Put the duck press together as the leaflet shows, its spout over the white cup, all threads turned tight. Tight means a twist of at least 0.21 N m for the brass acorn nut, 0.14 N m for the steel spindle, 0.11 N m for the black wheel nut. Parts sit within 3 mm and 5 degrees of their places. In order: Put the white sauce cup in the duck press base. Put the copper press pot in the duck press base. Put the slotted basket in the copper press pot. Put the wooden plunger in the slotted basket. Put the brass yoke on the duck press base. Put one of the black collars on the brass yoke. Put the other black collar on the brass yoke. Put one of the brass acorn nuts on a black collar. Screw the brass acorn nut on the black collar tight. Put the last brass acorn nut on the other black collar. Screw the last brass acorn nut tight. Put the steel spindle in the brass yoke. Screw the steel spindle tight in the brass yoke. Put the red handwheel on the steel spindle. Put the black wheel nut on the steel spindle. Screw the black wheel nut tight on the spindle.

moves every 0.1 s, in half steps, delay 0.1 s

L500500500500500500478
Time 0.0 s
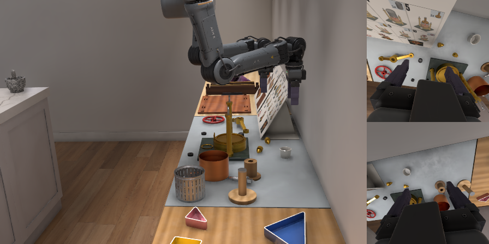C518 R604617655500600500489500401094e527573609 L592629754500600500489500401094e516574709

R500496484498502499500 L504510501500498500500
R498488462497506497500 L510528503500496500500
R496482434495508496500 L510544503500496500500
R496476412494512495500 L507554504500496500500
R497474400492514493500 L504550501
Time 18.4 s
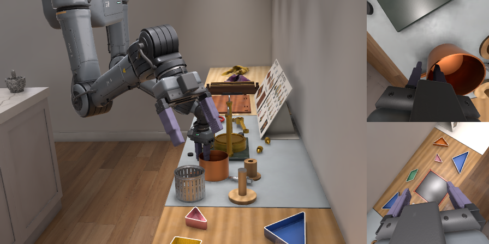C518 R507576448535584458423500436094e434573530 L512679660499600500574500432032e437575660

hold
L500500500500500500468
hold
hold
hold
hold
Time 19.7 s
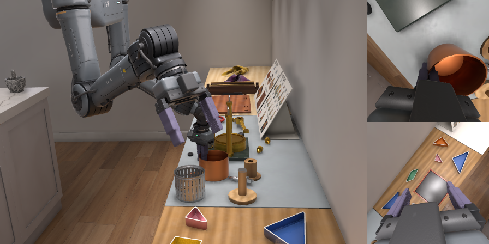C518 R507576448535584458423500436094e434573530 L512677660499600500573501432008e435575660

L507414514498504499500
L511400528497504497500
L514412557497504497500
L515436581497504497500
L506460597498504496500
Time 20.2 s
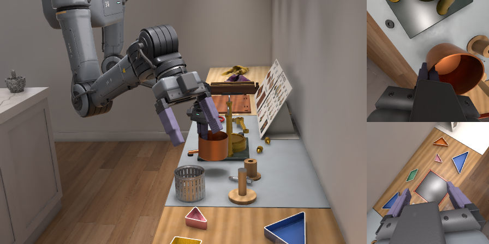C518 R507576448535584458423500436094e434573530 L514656672499600498570499429008e428575664

L497478602498504496500
L482488603498504499500
L477490604498504499500
L480492607498504496500
L490494604498504496500
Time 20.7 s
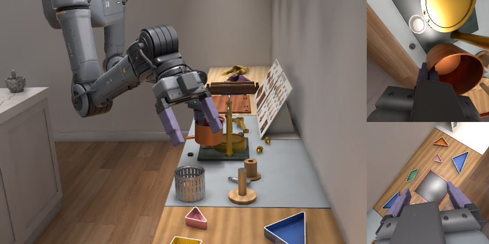C518 R507576448535584458423500436094e434573530 L510653698501600497567498426008e429575663

L519496598497504497500
L551498588497504497500
L579498573498504496500
L590502558498504496500
L590508546497504497500
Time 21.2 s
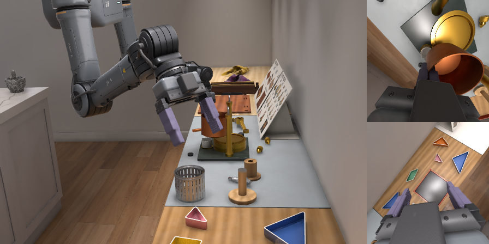C518 R507576448535584458423500436094e434573530 L524654723502600496564495423008e451574676

L584514535497504497500
L557516520
L528514508
L508510499
L506502500
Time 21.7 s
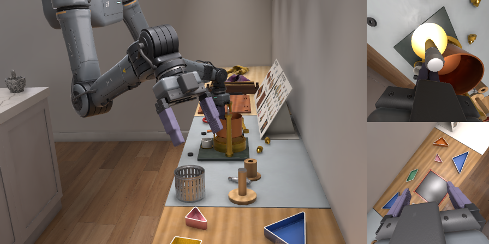C518 R507576448535584458423500436094e434573530 L537658728502600495563495422008e465569686

hold
L502496501497502497500
hold
hold
hold
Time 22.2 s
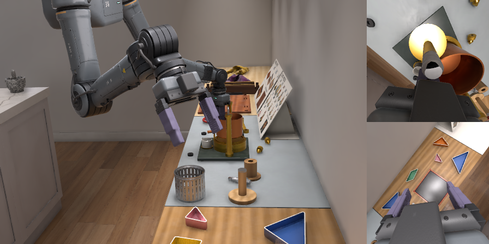C518 R507576448535584458423500436094e434573530 L537658728503600494562494422008e465569686

L502498501497498497500
L502500501
L502504501
L503506500
L502506501
L502506501
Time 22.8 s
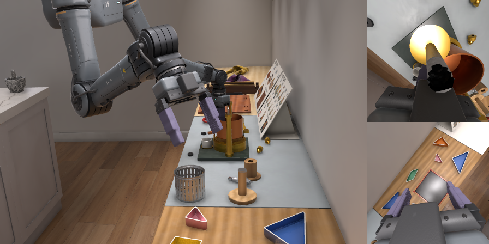C518 R507576448535584458423500436094e434573530 L537660728504600494562493422008e466568686

L502506501
L501506498
L501504498
L503506500
L503506500
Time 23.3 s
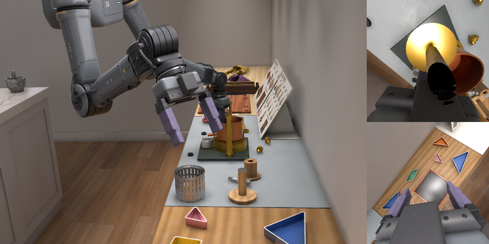C518 R507576448535584458423500436094e434573530 L537663728503600494562493422008e467568687

L502508501501500498518
hold
L500500500500500500500
hold
hold
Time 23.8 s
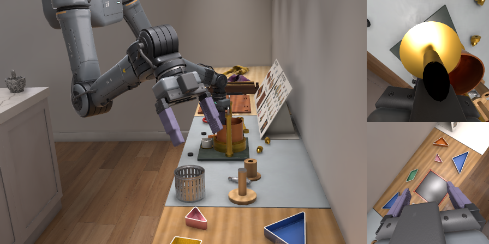C518 R507576448535584458423500436094e434573530 L537664729503600495562494422023e468567688

hold
hold
hold
L500496500
L500478500
L498456499500500500536
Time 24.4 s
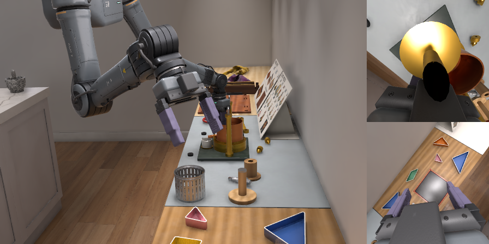C518 R507576448535584458423500436094e434573530 L537664728504600495562494422026e468567688

L496438489500506500500
L491432474500512500500
L483442446502518501500
L474458423502522501500
L467476406500524500500
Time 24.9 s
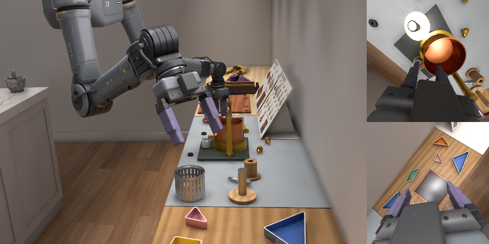C518 R507577448535584458423500436094e434573530 L535648723503600495556494417051e458572679

L467490400500524500500
L467498400502522501500
L468502402503522500500
L468504402500524500500
L465506402500524500500
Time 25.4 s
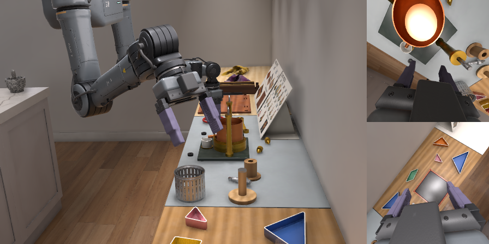C518 R507576448535584458423500436094e434573530 L525645693503600497534496406062e438575667

L468508402500522500500
L467510403502522501500
L469510405502524501500
L469512405500524500500
L470514403500522500500
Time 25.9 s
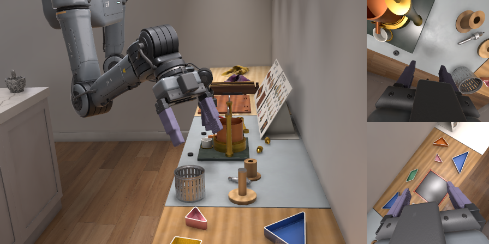C518 R507576448535584458423500436094e434573530 L516647667501600498512498401062e426574669

L470516403500522500500
L471518404500524500500
L470518403500524500500
L471518404502522501500
L471518404502524501500
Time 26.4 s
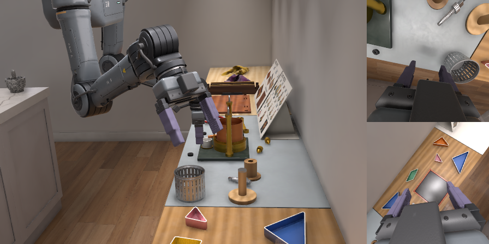C518 R507576448535584458423500436094e434573530 L508652640501600499490499400062e427574674

L473520403500524500500
L471520404500522500500
L473520411499522502500
L477518420499520502500
L483514440500514500500
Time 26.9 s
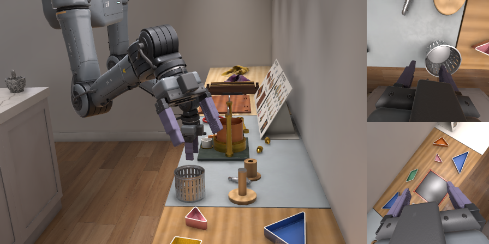C518 R507576448535584458423500436094e434573530 L500658614500600500469500405062e435575670

L489510464500508500500
L495506485
L500502494500502500500
hold
hold
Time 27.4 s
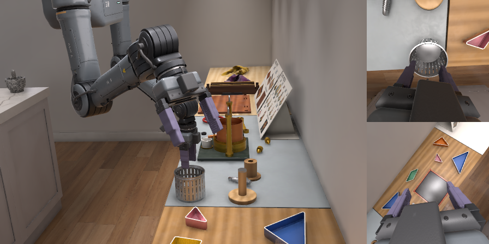C518 R507576448535584458423500436094e434573530 L498660607500600500464500407062e437575667

L500520500499500502500
L500540500
L500546500
L500544500
L500536500
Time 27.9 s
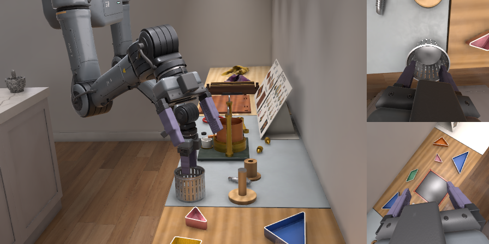C518 R507576448535584458423500436094e434573530 L498667607499600500463500407062e439575665

L500524500498500499526
L500514500
hold
hold
hold
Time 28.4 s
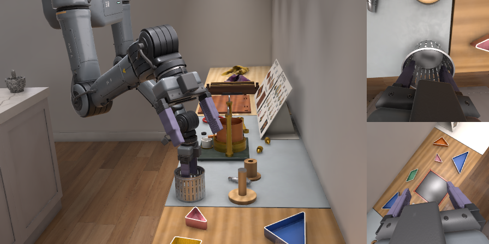C518 R507576448535584458423500436094e434573530 L498673607500600499463499407078e441575663

hold
hold
hold
L499472502
L500440503502498501500
L505416512
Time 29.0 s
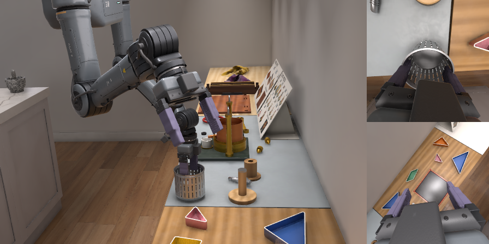C518 R507576448535584458423500436094e434573530 L498667607500600500464500407084e439575665

L509406526500498500500
L512408547500496500500
L513418564
L517430578500498500500
L517442588500498500500
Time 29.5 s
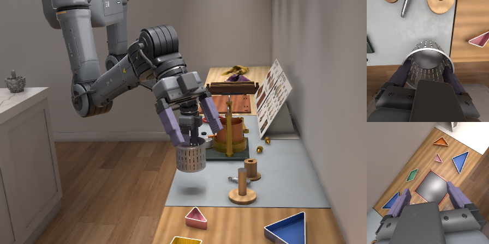C518 R507576448535584458423500436094e434573530 L501644621499600500466500406084e429575674

L514452594
L510462598500498500500
L509468603
L509472603
L508474602500498500500
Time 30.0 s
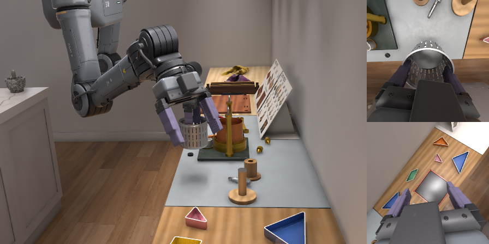C518 R507576448535584458423500436094e434573530 L504634646499600499467499405084e419573674

L507476603
L505478605
L510480606
L516480604
L523478602
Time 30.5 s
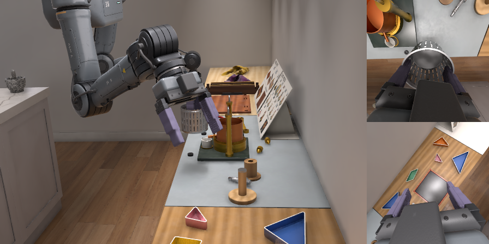C518 R507576448535584458423500436094e434573530 L506628675499600499468499405084e416572664

L533476600
L546474594501502498500
L561474586
L573472578
L582474570500502500500
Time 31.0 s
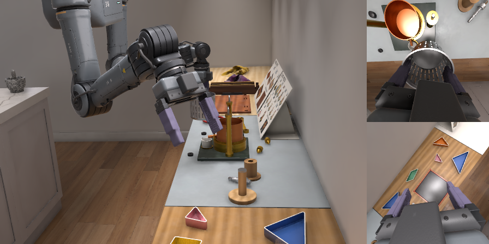C518 R507576448535584458423500436094e434573530 L519621703500600499467499406084e438575665

L587480561
L592496552501502498500
L591514544501502498500
L571540531
L550560519500502500500
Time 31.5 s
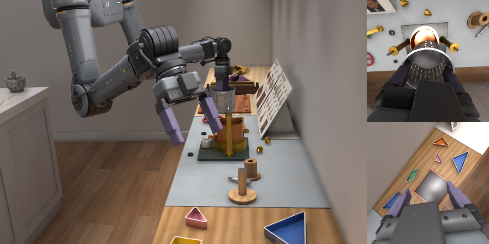C518 R507576448535584458423500436094e434573530 L541622716500600499465499406084e458572676

L523556507
L509536502501502498500
L501516498
L500504500
hold
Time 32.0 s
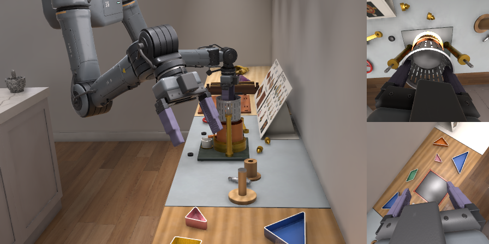C518 R507576448535584458423500436094e434573530 L546633717500600500464499407084e463570681

L500498500
hold
L501506498
L504520498
L503532500
L502542501
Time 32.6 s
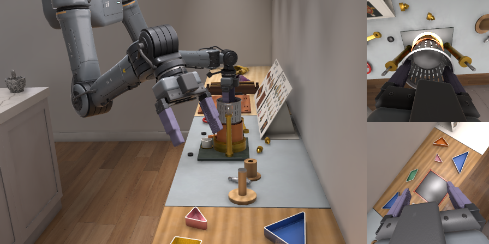C518 R507576448535584458423500436094e434573530 L546636717500600499464499407084e464570682

L502552501
L500558500
L500556500
L500548500
L502536501
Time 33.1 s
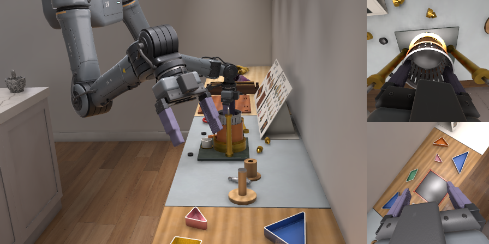C518 R507576448535584458423500436094e434573530 L546653717500600500464499407084e467568685

L499526502
L500514500
hold
hold
L500498500500500500490
L500498500500500500490
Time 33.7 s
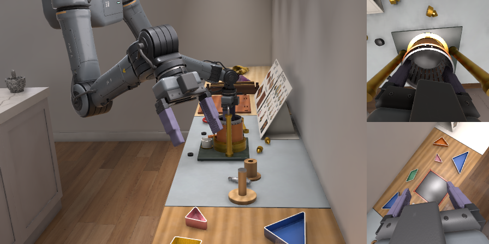C518 R507576448535584458423500436094e434573530 L546657717500600500464500407084e469567686

L500498500500500500490
hold
L500500500500500500492
hold
hold
hold
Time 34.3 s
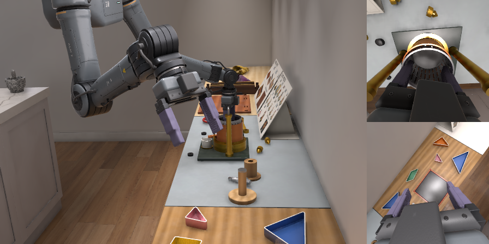C518 R507576448535584458423500436094e434573530 L546657717500600500464500407074e468567686

hold
hold
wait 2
L500476500
L498452499499500502488
L489436488
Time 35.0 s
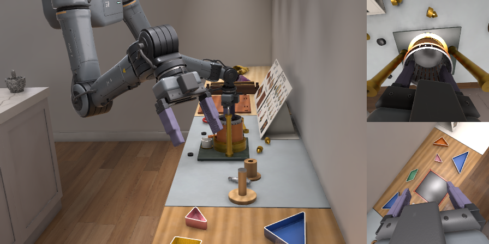C518 R507576448535584458423500436094e434573530 L546651717500600499464499407066e467568685

L474434472500502500500
L452452448500504500500
L435474428500504500500
L433492416499506502500
L441506410500506503500
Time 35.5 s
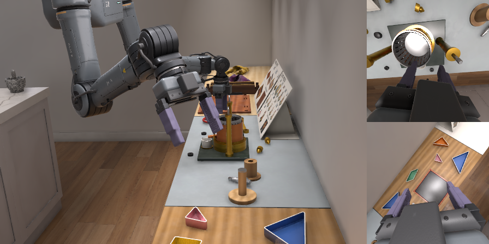C518 R507576448535584458423500436094e434573530 L533640702500600499460500408054e448574673

L461518401500506500500
L482528398500508500500
L511534401499508502500
L536538409499508502500
L551536420500508500500
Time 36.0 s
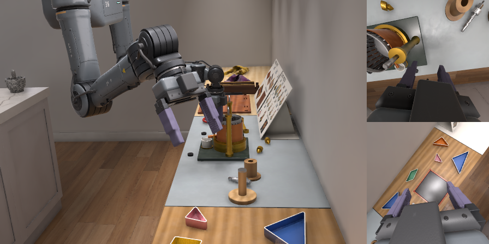C518 R507576448535584458423500436094e434573530 L531648675499600500454499411054e443575671

L551534431500508500500
L538526453498506499500
L523516473498504499500
L510508488
hold
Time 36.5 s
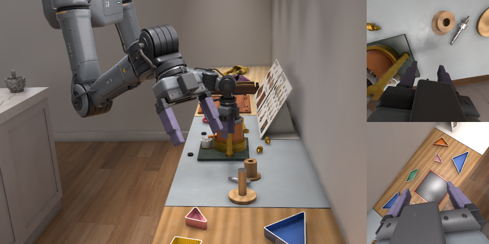C518 R507576448535584458423500436094e434573530 L540654664499600500450499413054e454573669

hold
L497500500
B500499500
B504492500
B510478499
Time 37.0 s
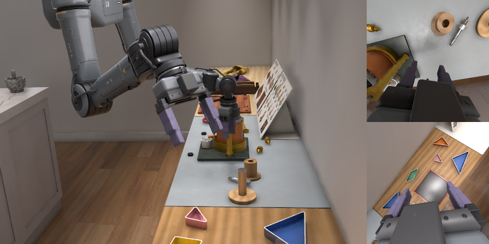C518 R507577448535584458423500436094e434573530 L540654664500600500450500413054e454574669

B515464499
B519455499
B520453499
B518458499
B514468499
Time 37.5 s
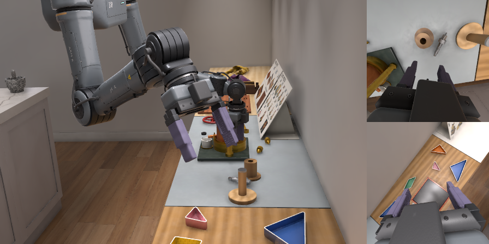C518 R513576425535584458423500436094e440573510 L547654640500600499450499414054e460574649

B508483499
hold
hold
hold
hold
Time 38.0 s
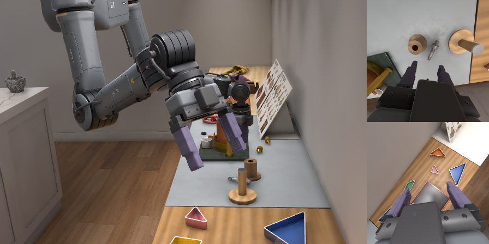C518 R515577419535584458423500436094e443573501 L549654634499600500450500414054e463574640

hold
hold
L498500480500502500500
L495502456500504500500
L493504431500506500500
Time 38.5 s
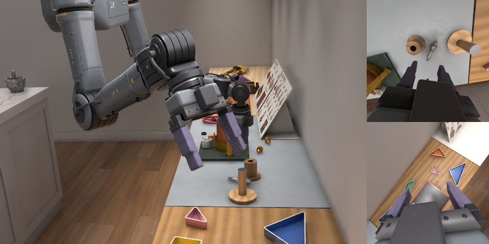C518 R515576419535584458423500436094e443573501 L549654629500600500448499414054e463574639

L491504416500506500500
L492504408500508500500
L490508410500508500500
L492510417500506500500
L494512427500506500500
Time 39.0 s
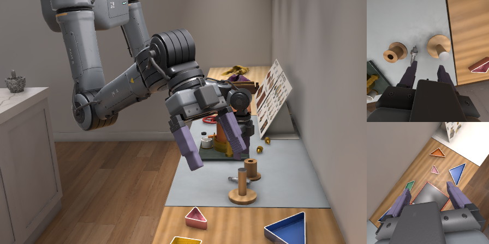C518 R515576419535584458423500436094e443573501 L547656606500600500443500418054e465573633

L496512449500506500500
L498508469
L498504487
hold
hold
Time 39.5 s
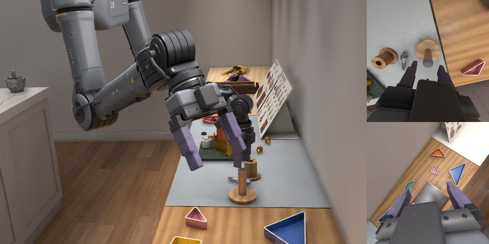C518 R515576419535584458423500436094e443573501 L546658598500600500441500419054e467572630

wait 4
L498500499
hold
hold
hold
L503522500498500499500
L504542498
L501546498
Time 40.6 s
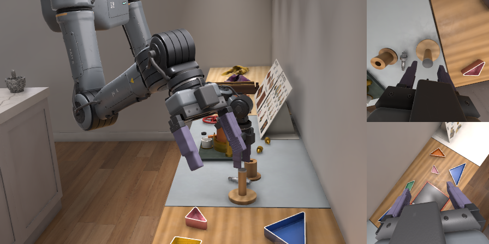C518 R515576419535584458423500436094e443573501 L546662598500600500441500420054e469571629

L501542498
L500536500
L502526501
L502512501
L499504502
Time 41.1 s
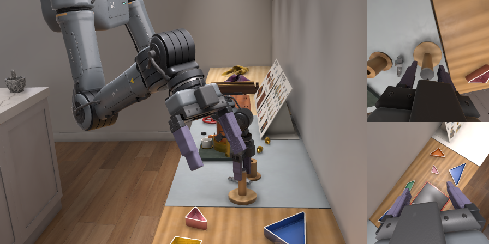C518 R515576419535584458423500436094e443573501 L546671597500600499441500420054e474570627

hold
L499500502500500500460
L500500500501500498460
L500500500500500500460
hold
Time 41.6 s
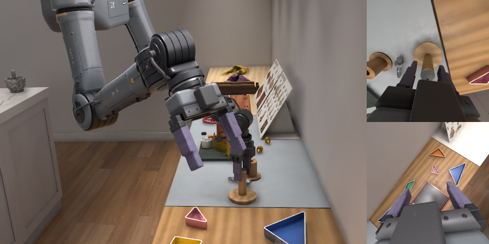C518 R515576419535584458423500436094e443573501 L546671597501600500441500420054e474570628

hold
L500500500500500500460
L500500500500500500470
hold
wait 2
L500472500
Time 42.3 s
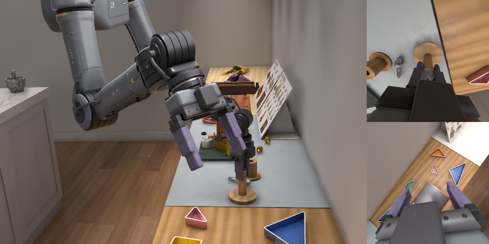C518 R515576419535584458423500436094e443573501 L546671597500600499441500420030e474570627

L500440503
L503416515501498498500
L504406530500494500500
L504408548500494500500
L507418566500496500500
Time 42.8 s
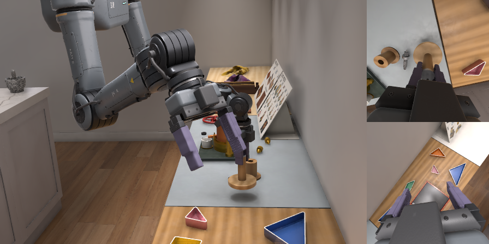C518 R515576419535584458423500436094e443573501 L546652602501600499443500418030e463573634

L509432582500496500500
L514442588502494501500
L519452595502494501500
L525460597500494500500
L530466597
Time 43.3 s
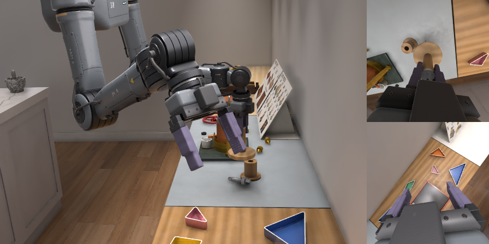C518 R515576419535584458423500436094e443573501 L550635626500600500447500415030e460574638

L537466595500496500500
L543468595500494500500
L547468593500494500500
L547468593503494500500
L544466593503494500500
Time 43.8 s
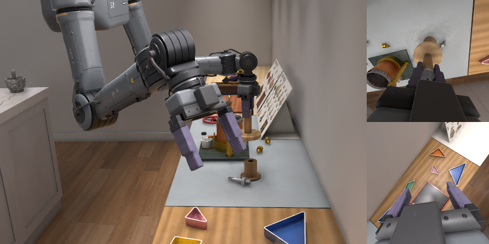C518 R515576419535584458423500436094e443573501 L561626652500600499451499413030e472571642

L536466597500496500500
L526466599500496500500
L511464601500494500500
L495464598501494498500
L476468598501496498500
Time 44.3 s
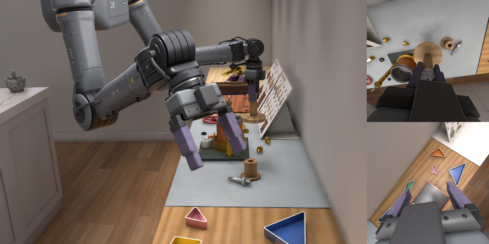C518 R515576419535584458423500436094e443573501 L568617679500600499455499411030e482566651

L463470595500496500500
L455476593500494500500
L446486591502494501500
L440506588502494501500
L441524578500496500500
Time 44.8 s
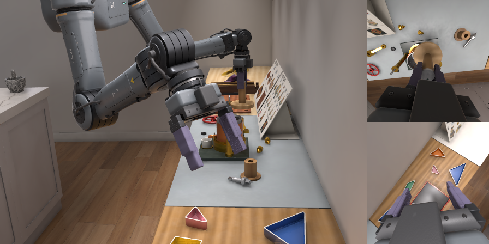C518 R515576419535584458423500436094e443573501 L556611705500600500460500408030e479566658

L452548559500496500500
L466566539500496500500
L483558520500496500500
L495536506
L502516501
